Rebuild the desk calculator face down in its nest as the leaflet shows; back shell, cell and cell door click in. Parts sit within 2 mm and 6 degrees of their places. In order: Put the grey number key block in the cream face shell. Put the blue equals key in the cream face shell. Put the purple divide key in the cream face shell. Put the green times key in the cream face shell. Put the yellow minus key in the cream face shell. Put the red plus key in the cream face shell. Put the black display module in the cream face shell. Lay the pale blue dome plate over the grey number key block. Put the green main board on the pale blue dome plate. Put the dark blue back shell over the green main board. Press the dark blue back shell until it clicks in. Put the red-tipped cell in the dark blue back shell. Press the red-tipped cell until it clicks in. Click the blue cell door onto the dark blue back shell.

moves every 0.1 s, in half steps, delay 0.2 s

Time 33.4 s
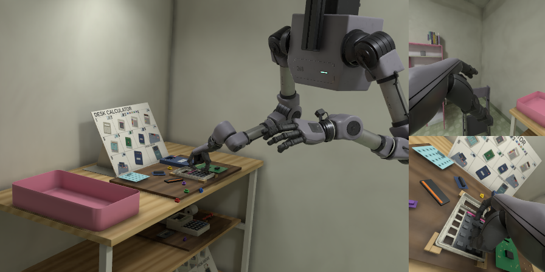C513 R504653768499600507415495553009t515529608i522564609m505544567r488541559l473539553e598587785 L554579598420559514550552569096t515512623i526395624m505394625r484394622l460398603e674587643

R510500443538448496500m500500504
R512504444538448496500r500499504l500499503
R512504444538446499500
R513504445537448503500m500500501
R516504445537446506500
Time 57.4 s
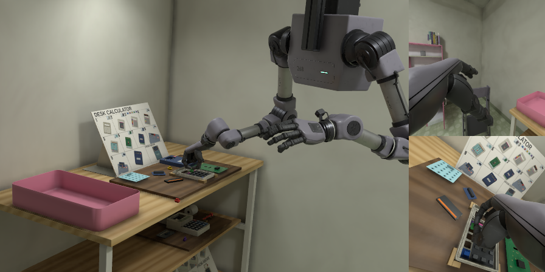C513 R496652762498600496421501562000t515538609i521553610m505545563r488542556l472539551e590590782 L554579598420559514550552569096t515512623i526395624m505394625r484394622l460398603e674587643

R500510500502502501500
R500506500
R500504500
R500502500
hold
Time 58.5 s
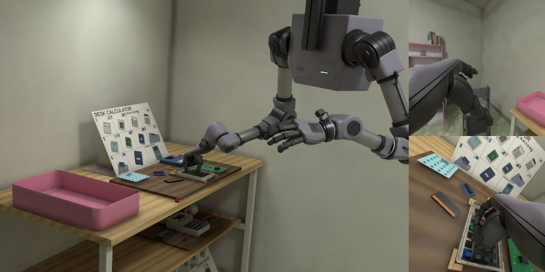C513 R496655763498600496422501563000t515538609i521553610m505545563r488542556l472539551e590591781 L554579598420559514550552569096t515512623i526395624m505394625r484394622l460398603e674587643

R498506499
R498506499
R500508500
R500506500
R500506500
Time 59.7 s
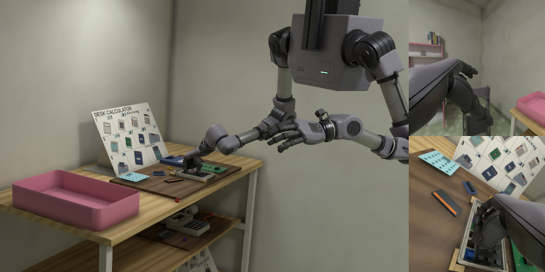C513 R495658763498600496422501562000t515538609i521553610m505545563r488542556l472540551e590591780 L554579598420559514550552569096t515512623i526395624m505394625r484394622l460398603e674587643

Rt500499500
Rt500498500i500503500m500500501r500500501l500500501
Rt500497500i500504500
Rt500496500i500506500m500499504r500499503l500499503
Ri500504500m500499507r500499505l500499505
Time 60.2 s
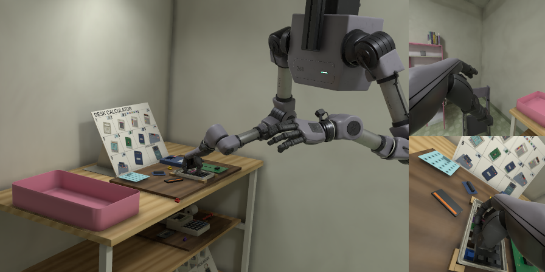C513 R495658762498600496422501562000t515536609i522555610m505545563r488542557l473539552e590591780 L554579598420559514550552569096t515512623i526395624m505394625r484394622l460398603e674587643

Rt500499500m500499507r500499505l500499505
Rm500500506r500499505l500500504
R500494500i500502501r500499504l500500503
R500486500m500500502r500499503
R493478508500492500500m500500501
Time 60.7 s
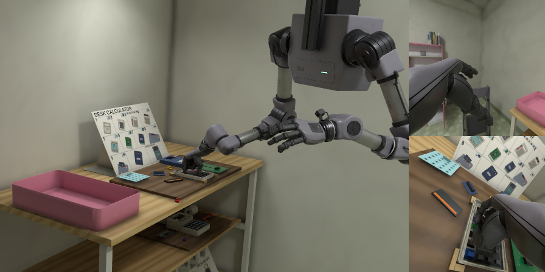C513 R495657762498600496422501562003t515533609i522559609m505543572r489541563l473538558e590591780 L554579598420559514550552569096t515512623i526395624m505394625r484394622l460398603e674587643

R486474517500480500500m500500501r500500501
R475478529502464501500i500499500
R466486536502448501500
R462496544503440500500
R459498547502436501500
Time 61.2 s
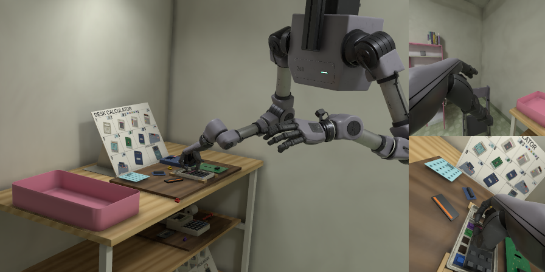C513 R492652767499600497411500547003t515533609i522560610m505543574r489540566l473538559e586585793 L554579598420559514550552569096t515512623i526395624m505394625r484394622l460398603e674587643

R458498548500436500500
R459498547500436500500
R458498546500436500500
R458498546502436501500
R461498545502442501500
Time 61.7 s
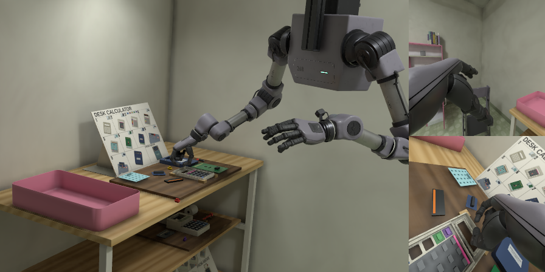C513 R480652780501600498401501484003t515533609i522559610m505543574r489540566l473538559e572569814 L554579598420559514550552569096t515512623i526395624m505394625r484394622l460398603e674587643

R465498541502448501500
R469498536500452500500
R471498530500456500500
R475498529502462501500
R482498521500468500500
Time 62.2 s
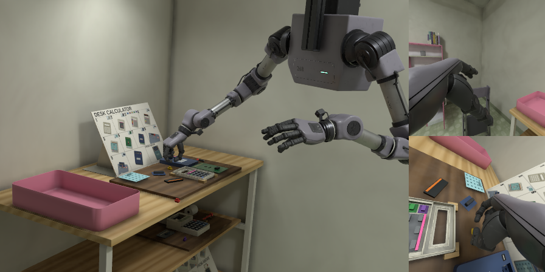C513 R472652789500600499417500444003t515533609i522559610m505543574r489540566l473538559e556558819 L554579598420559514550552569096t515512623i526395624m505394625r484394622l460398603e674587643

R488500514500478500500
R493500505500488500500
R500502500
hold
hold
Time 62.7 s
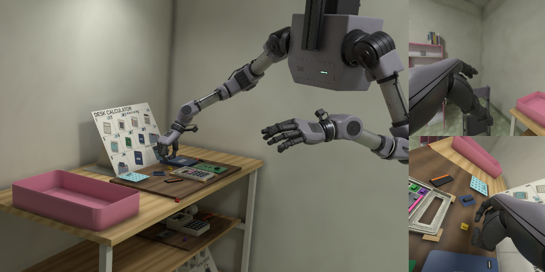C513 R468651793500600499430499428003t515533609i522559610m505543574r489540566l473538559e550557817 L554579598420559514550552569096t515512623i526395624m505394625r484394622l460398603e674587643

hold
R503506497
R507514492
R512524486501500498500
R513530485
R509528489
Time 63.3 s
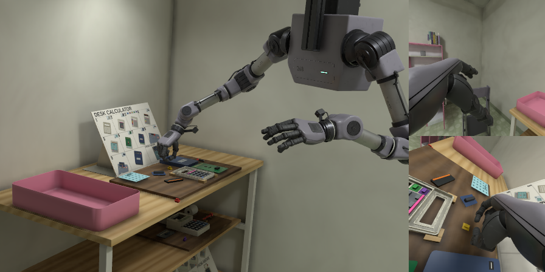C513 R469653792500600500430500428003t515533609i522559610m505543574r489540566l473538559e551560816 L554579598420559514550552569096t515512623i526395624m505394625r484394622l460398603e674587643

R502520494
R499512502
hold
hold
R500500500
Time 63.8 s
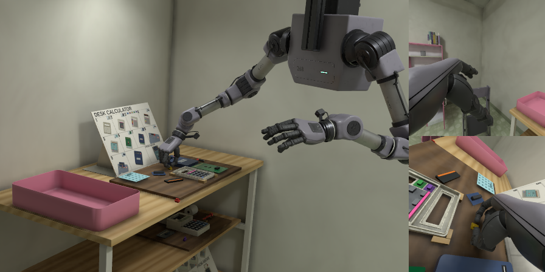C513 R470659791501600500430500428003t515533609i522559610m505543574r489540566l473538559e552564813 L554579598420559514550552569096t515512623i526395624m505394625r484394622l460398603e674587643

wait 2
Rt501503500i500496500
Rt500505500i499495500
Ri499495500
Rt500504500i500495500
Rt500501500i500497500
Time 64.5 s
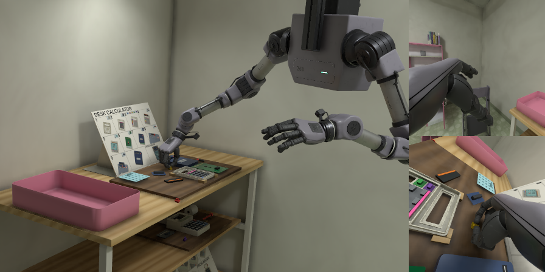C513 R470659791501600500430500428000t515537609i522555610m505543574r489540566l473538559e552564813 L554579598420559514550552569096t515512623i526395624m505394625r484394622l460398603e674587643

Rt501502498i500497498
Rt501503497i500496496m500500497r500500498l500500498
Rr500500497
R500496500t501506498i500495498m500500497r500500497l500500497
R500486500i500495498m500500497r500500497
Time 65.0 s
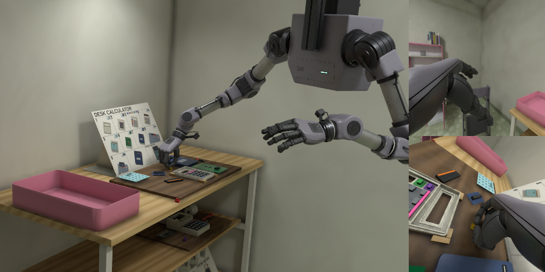C513 R470659791501600500430501428000t515537608i521553609m505543572r489540564l473538558e552564813 L554579598420559514550552569096t515512623i526395624m505394625r484394622l460398603e674587643

R501472498500504500500t501507497i499494497m500500497r500500497l500500498
R505460494500510500500
R515462486500520500500t501508496i499492495m500500497r500500497l500500498
R525478477498534499500
R532492467497542500500m500500497r500501497l500501498
